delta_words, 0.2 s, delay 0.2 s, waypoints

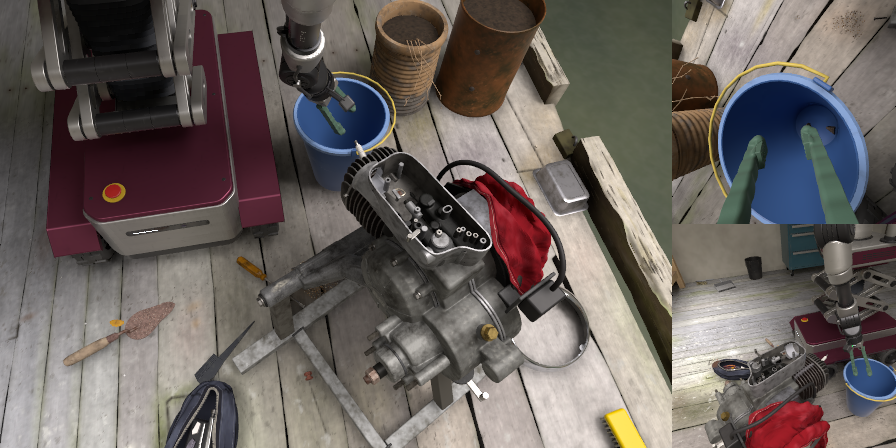R 53 912 762, 35 90 26, -41 40 -82, 42. Camera 1204, 3 88 47, 100 -4 0

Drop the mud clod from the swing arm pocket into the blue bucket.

R left 21 up 65 near 45 tipnear 4 cw 7 tipleft 5 close 15
